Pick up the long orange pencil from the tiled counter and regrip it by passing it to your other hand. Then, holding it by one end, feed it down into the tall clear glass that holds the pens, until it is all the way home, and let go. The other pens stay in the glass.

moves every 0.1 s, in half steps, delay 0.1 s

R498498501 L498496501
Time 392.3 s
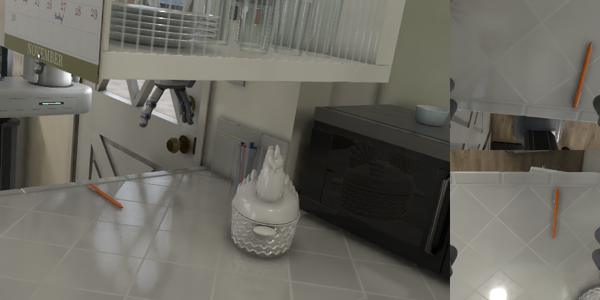C515 R413552574499600501571500570126t500425646i512574647m488574647e394500587 L473581602501600500429501429126t500575645i512426647m488426647e455525619

hold
hold
hold
R497496502
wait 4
R498498501t500501500i500499500m500499500 Lt500499500i500501500m500501500
R501502502t500509500i500491500m500491500 Lt500491500i500509500m500509500
R505508504t500512500i500488500m500488500 Lt500488500i500512500m500512500
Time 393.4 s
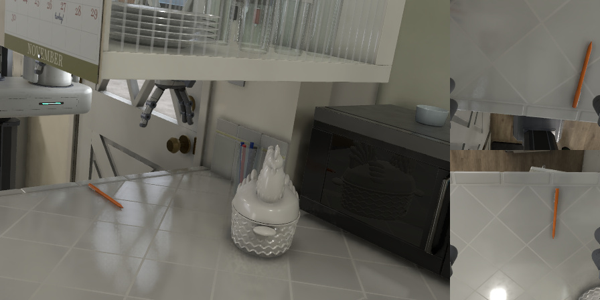C515 R413552574499600501571500570126t500426646i512573647m488573647e394500587 L473581602501600500429501429126t500574646i512427647m488427647e455525619

R513524505t500511499i500489499m500489499 Lt500489500i500511500m500511500
R522542506500502500500t500508499i500490499m500490499 Lt500492500i500504500m500504500
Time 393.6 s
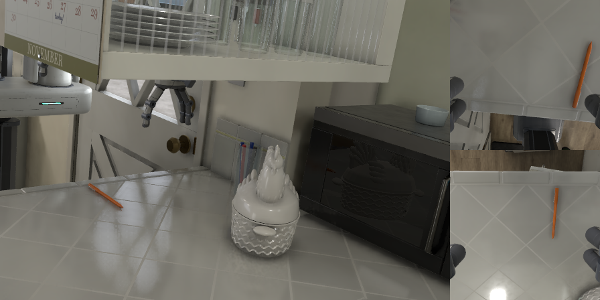C515 R414554575499600501571500570111t500435646i512563647m488563647e395501587 L473581602501600500429501429112t500565646i512436647m488436647e455525619

R530566508t500506500i500489500m500489500 Lt500494500i500504500m500504500
R536586509499502498500t500506500i500488500m500488500 Lt500500501i500501500m500501500
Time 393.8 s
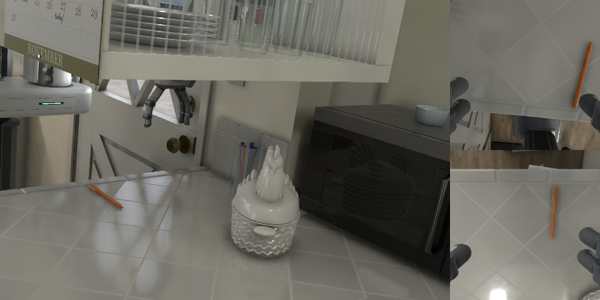C515 R417559575499600501572500570100t500440645i512557646m488557646e397505588 L473581602501600500429501429104t500560646i512439647m488439647e455525619

R539596509499502498500t500506500i500488499m500488499 Lt500498502i500508501m500508501
R537600510t500507500i500488494m500488494 Lt500501500i500502500m500502500
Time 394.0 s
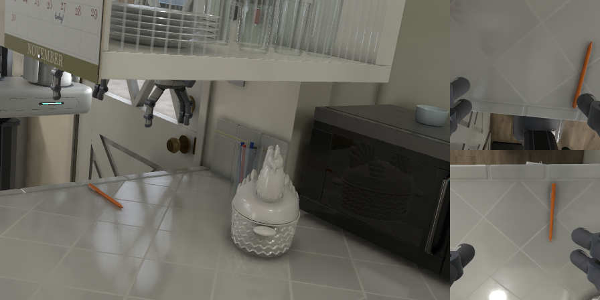C515 R421569576499600500572500569089t500444646i512550647m488550647e400512588 L473581602501600500429501429102t500560647i512440647m488440647e454525619

R537602510500502500500t500508500i500487489m500487489 Lt500495500i500504501m500504501
R539604509t500509500i500487486m500487486 Lt500482500i500512501m500512501
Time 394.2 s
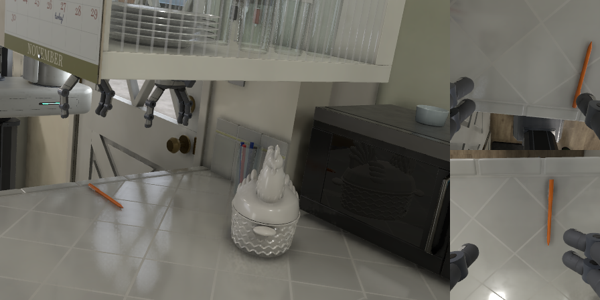C515 R425580577499600500572500569076t500448646i512541643m488541643e403521589 L473581602501600500429501429098t500559647i512444647m488444647e454525619

R539602509499502498500t500509496i500489490m500489490 Lt500500499i500500499m500500499
R539602509t500509492i500497495m500497495 Lt500493500i500507500m500507500
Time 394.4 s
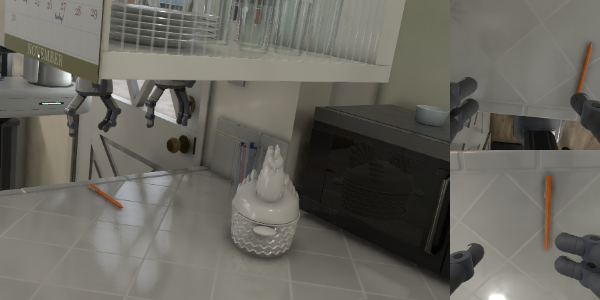C515 R429591578499600500573501568062t500453645i512532634m488532634e407531590 L473581602501600500429501429083t500549647i512449648m488449648e454525619

R537602510500502497500t500509488i500498498m500498498 Lt500509499i500493499m500493499
R539602509500504497500t500512487i500498499m500498499 Lt500506499
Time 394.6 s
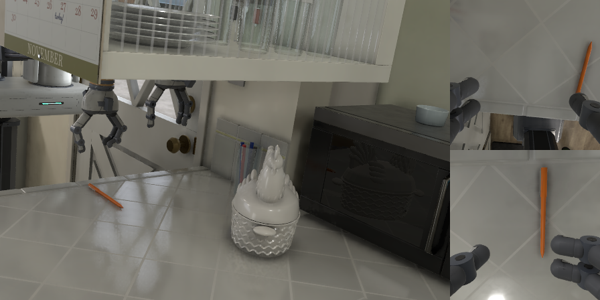C515 R433602579499600500573501568053t500460640i512530631m488530631e411540591 L473581602501600500429501429084t500551647i512449648m488449648e454525619

R536598509t500510492
R530592508t500506501i500496499m500496499
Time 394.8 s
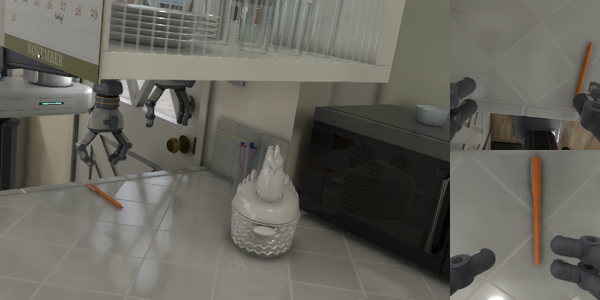C515 R437613580500600500574500567044t500467632i512529631m488529631e414549591 L473581602501600500429501429095t500556646i512444647m488444647e454525619

R522574506t500494505i500499500m500499500
R513556505t500499498 L497498502
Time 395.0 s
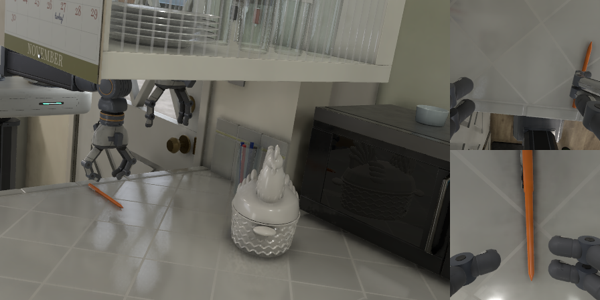C515 R440623580500600500574500567039t500470632i512527630m488527630e418557591 L473581602501600500429501429097t500558646i512443647m488443647e454525619

R505532504t500501496
R500514500t500504496
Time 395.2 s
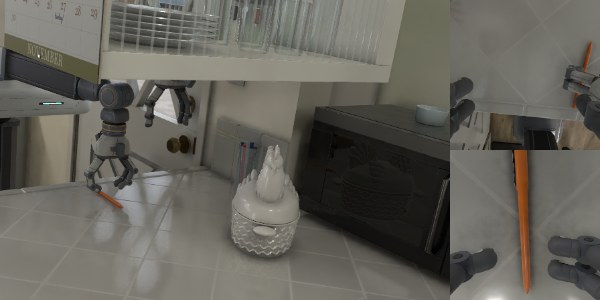C515 R442628581500600500574500567042t500468632i512527630m488527630e419563592 L473581602501600500429501429097t500558646i512443647m488443647e454525619

R498502501
R498498501500502500500t500502500
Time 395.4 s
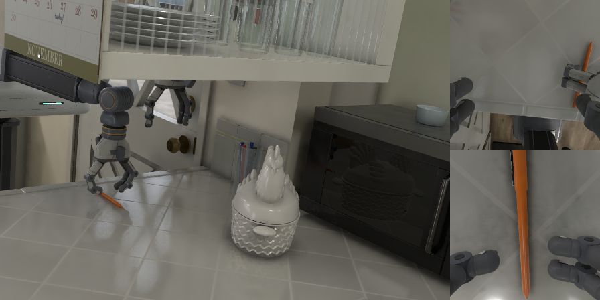C515 R442629580500600500574500567040t500470630i512527630m488527630e419565592 L473581602501600500429501429097t500558646i512443647m488443647e454525619

hold
Rt500501500
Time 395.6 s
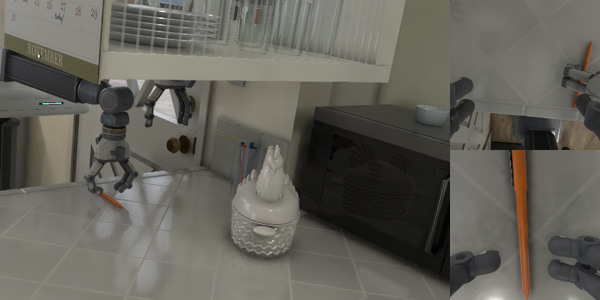C515 R442629581500600500575500566039t500471630i512527630m488527630e419565592 L473581602501600500429501429097t500558646i512443647m488443647e454525619

hold
hold
L498496501
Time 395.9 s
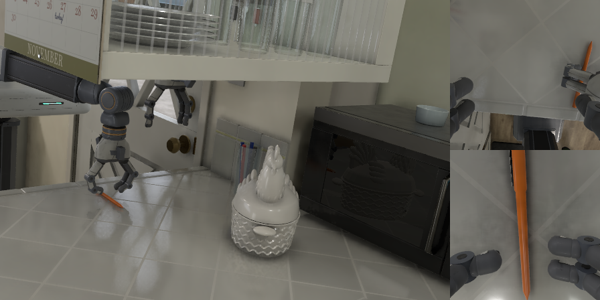C515 R442629581500600500575500566038t500472630i512527630m488527630e419565592 L473581602501600500429501429097t500558646i512443647m488443647e454525619

R496494501 L497494502
hold
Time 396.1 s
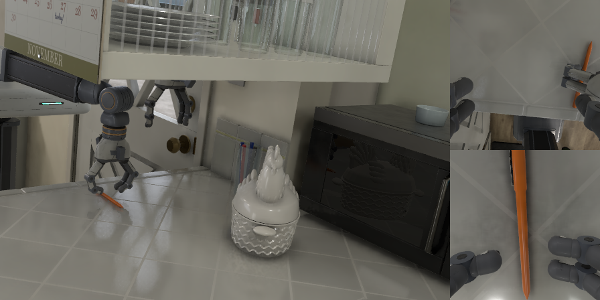C515 R442629581500600500575500566038t500472630i512527630m488527630e419565592 L473581602501600500429501429097t500558646i512443647m488443647e454525619

hold
hold
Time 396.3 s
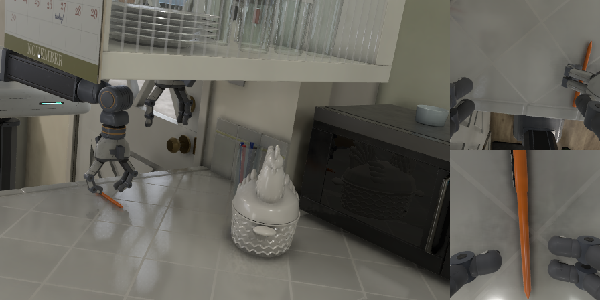C515 R441629581500600500575500566038t500472630i512527630m488527630e419564592 L472581603501600500429501429097t500558646i512443647m488443647e454525619

Rt500504500i500496500m500496500
R500502503t500505500i500495500m500495500
R500506503i500495500m500495500
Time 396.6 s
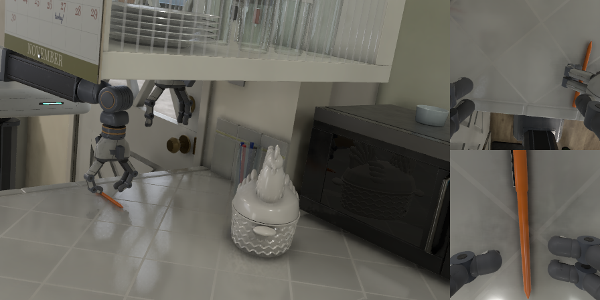C515 R441629581500600500575500566037t500472630i512526630m488526630e419564592 L472581602501600500429501429097t500558646i512443647m488443647e454525619

R500508503t500503500i500495500m500495500
R500508503t500502500i500496500m500496500
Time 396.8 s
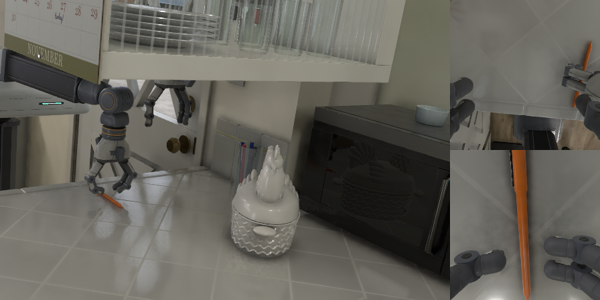C515 R442630581500600500575500566030t500476630i512523630m488523630e419565592 L472581602501600500429501429097t500558646i512443647m488443647e454525619

R498508501497500500500t500502500
R498508501t500503500
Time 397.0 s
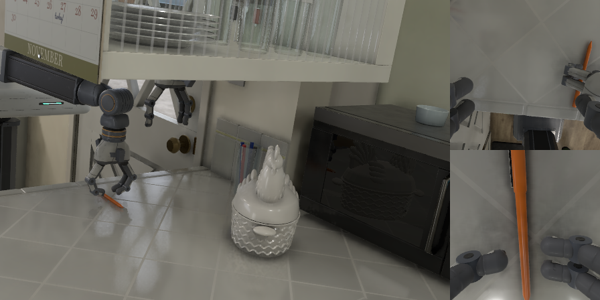C515 R442631581500600500575500566026t500477630i512520630m488520630e419566592 L472581602501600500429501429097t500558646i512443647m488443647e454525619

R498508501t500501499i500499500m500499500
R498508501t500502499
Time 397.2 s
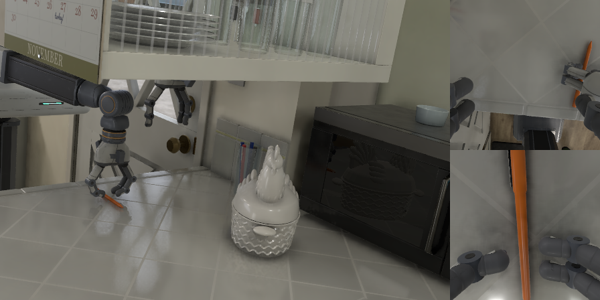C515 R442632581500600499575500566024t500478630i512519630m488519630e419567592 L472581602501600500429501429097t500558646i512443647m488443647e454525619

R498508501i500498500m500498500
R498508501t500501500i500500501m500500501
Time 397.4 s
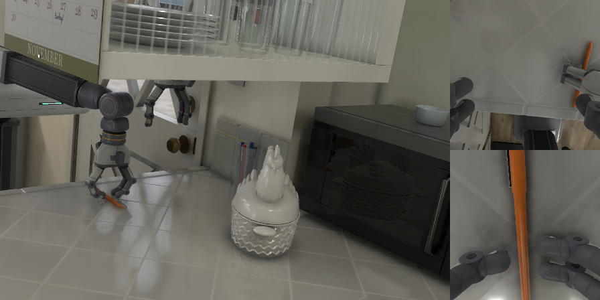C515 R442633581500600499575500566022t500479629i512519630m488519630e419568592 L472581602501600500429501429097t500558646i512443647m488443647e454525619

R498508501
R498506501i500501500m500501500
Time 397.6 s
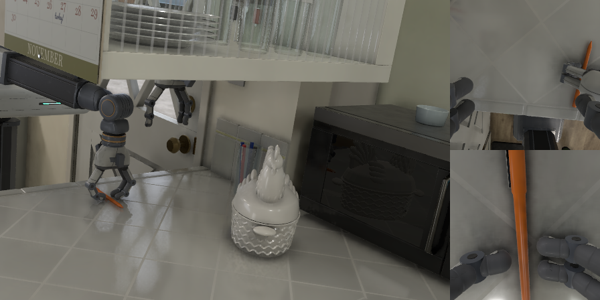C515 R442634581500600499575501566021t500480629i512518630m488518630e419569592 L472581602501600500429501429097t500558646i512443647m488443647e454525619

R498496501
hold
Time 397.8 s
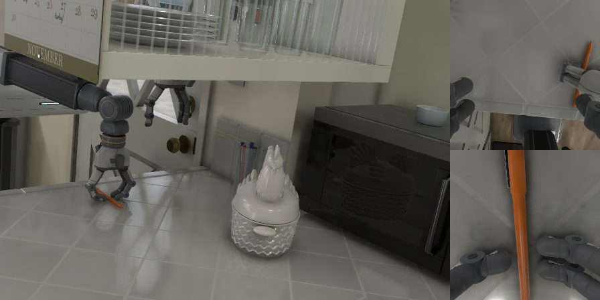C515 R442635581500600499575500566021t500480629i512518630m488518630e420570592 L472581603501600500429501429097t500558646i512443647m488443647e454525619

hold
hold
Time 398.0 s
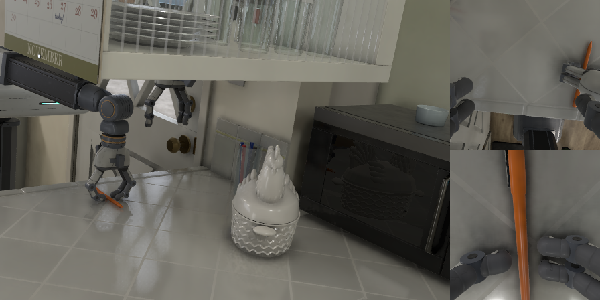C515 R442635581500600499575500566021t500480629i512518630m488519630e419569592 L472581602501600500429501429097t500558646i512443647m488443647e454525619

hold
hold
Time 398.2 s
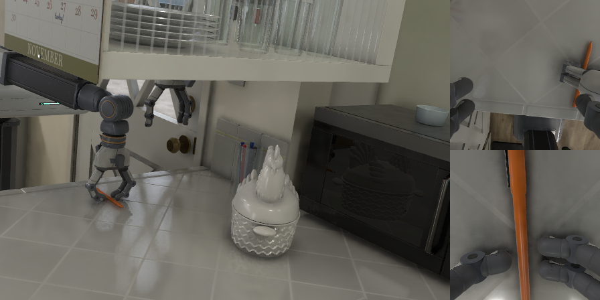C515 R442635581500600499575500566021t500480629i512519630m488519630e420569592 L472581602501600500429501429097t500558646i512443647m488443647e454525619

R498498501t500504500i500496500m500496500
R498500501t500505500i500495500m500495500
hold
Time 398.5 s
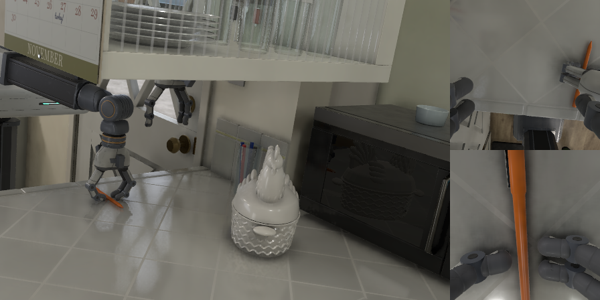C515 R442635581500600499575500566020t500481629i512518630m488518630e420569592 L472581602501600500429501429097t500558646i512443647m488443647e454525619

Rt500503500i500496500m500495500
Rt500503500i500496500m500495500
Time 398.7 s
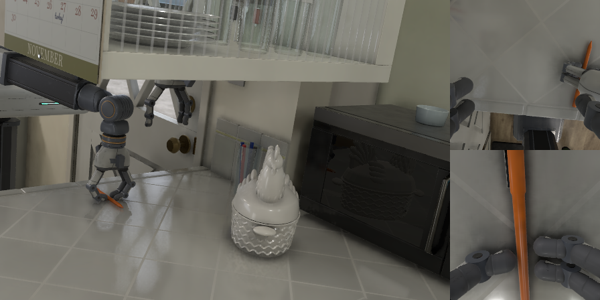C515 R442635581500600499575500566013t500484629i512515630m488515630e420570592 L472581602501600500429501429097t500558646i512443647m488443647e454525619

Ri500496500
Rt500503501i500496501m500495501
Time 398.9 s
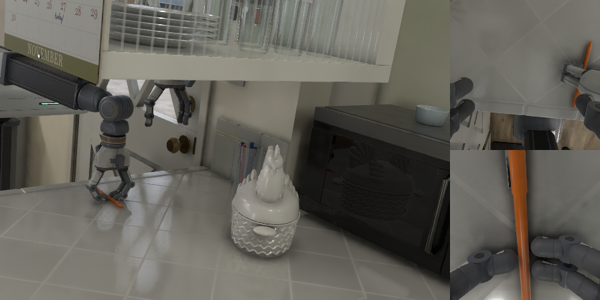C515 R442635581500600499575500566009t500486629i512512630m488512630e420570592 L472581602501600500429501429097t500558646i512443647m488443647e454525619

Rt500498500i500496500m500501500
Rt500501499i500500499m500499499
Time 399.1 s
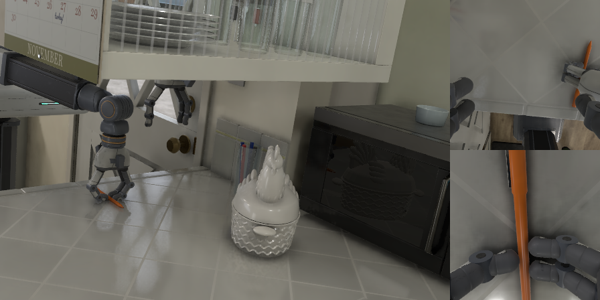C515 R442635581500600499575500566006t500487629i512511630m488510631e420569592 L472581602501600500429501429097t500558646i512443647m488443647e454525619

Rt500504497i500498498m500497498
Rt500507496i500497498m500495497
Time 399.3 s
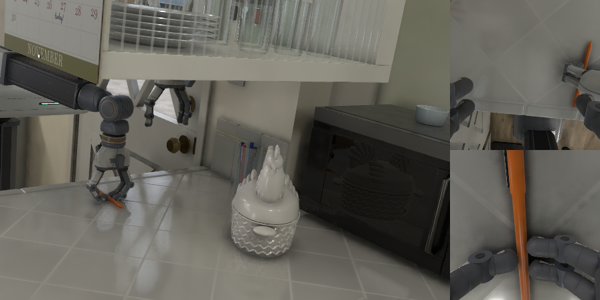C515 R442635581500600499575500566007t500486629i512510630m488510630e420569592 L472581602501600500429501429097t500558646i512443647m488443647e454525619

Ri500496498
Rt500506497i500495498m500494498
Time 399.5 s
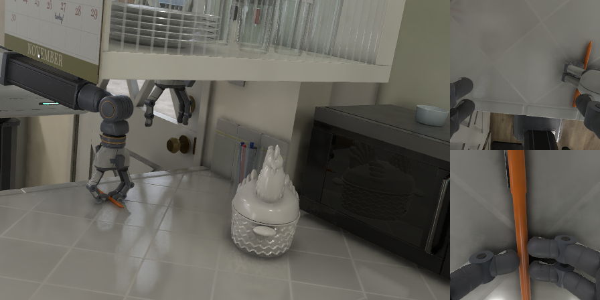C515 R442635581500600499575500566005t500488628i512510630m488510630e420570592 L472581602501600500429501429097t500558646i512443647m488443647e454525619

Lt500495500i500502500m500502500
R498494501t500506497i500495498 Lt500487500i500511500m500511500
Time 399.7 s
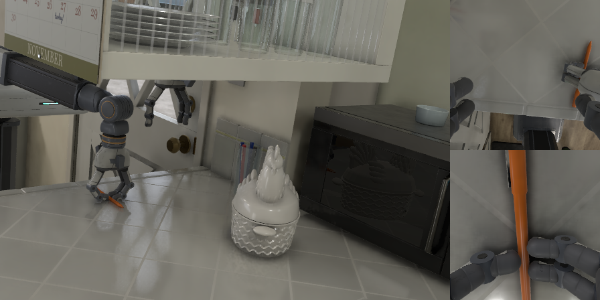C515 R442635581500600499575500566004t500488628i512510629m488510630e420570592 L472581602501600500429501429097t500558646i512443647m488443647e454525619

R497492500i500495498 L497496500498498497500
R498482501t500507497m500494497 L496496501494494495500i500511500m500511500
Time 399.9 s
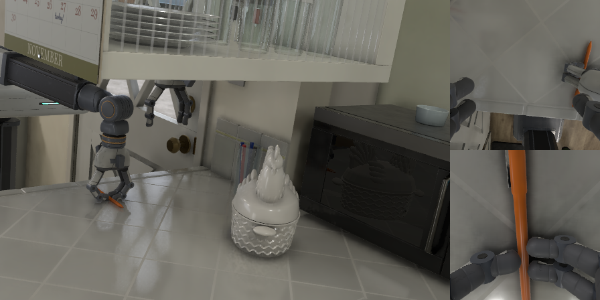C515 R442635581500600499575500566004t500488628i512509630m488509630e420569592 L472581602501600500429501429089t500552646i512446647m488446647e454525619

R498470501503502500500 L493496500490492493500i500511500m500511500
R502462503507508500500 L493496500486490490500t500497500i500511500m500511500
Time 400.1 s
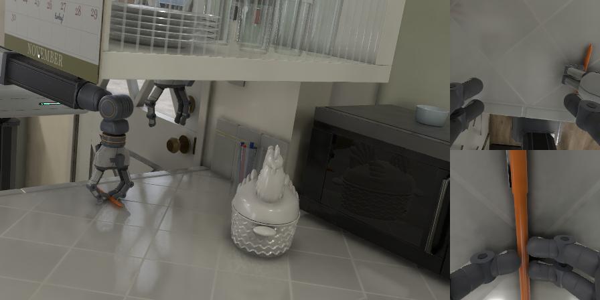C515 R442634581500600499575500566004t500488628i512509630m488509630e419568592 L472581602502600498431501428075t500546646i512454647m488454647e453525620

R504460502513516501500 L492496499483488490500t500495500i500512500m500512500
R508462501518524502500i500494497 L492496499482486488500t500493500i500512500m500512500
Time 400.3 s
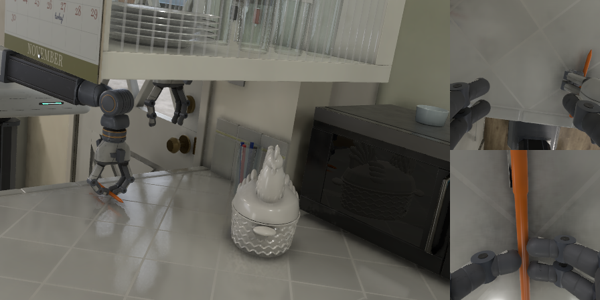C515 R442630581500600501577499564004t500488629i512510630m488509630e420565591 L472581602506600494433499426067t500545646i512460647m488460647e451525623

R511468502523530501500 L492496499483486487500t500489500i500512500m500512500
R511474502524532500500 L490498497483486487500t500489500i500512500m500512500
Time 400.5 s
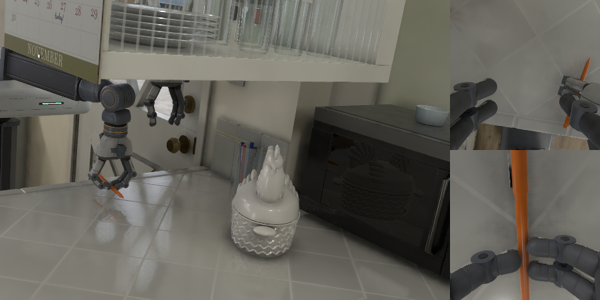C515 R443626581500600508582496558004t500488629i512510630m488509630e421562588 L471581602510599488437497423056t500541646i512467647m488467647e448525626

R511476505524532500500 L490498497482486488500t500488500i500506500m500506500
R511478505526532501500 L490496500482486488500t500494499i500502499m500502499
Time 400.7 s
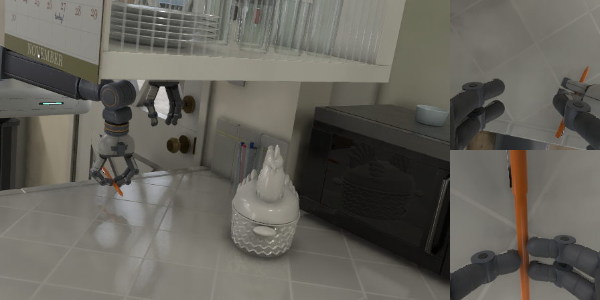C515 R444624582501599516588491547004t500488629i512509630m488509630e422561584 L471581601515597483440495420042t500534646i512474647m488474647e444526628

R512478503526534501500 L490496500483486487500t500492498i500507498m500507498
R512478503526534501500 L492496499483486487500t500497500i500502500m500502500
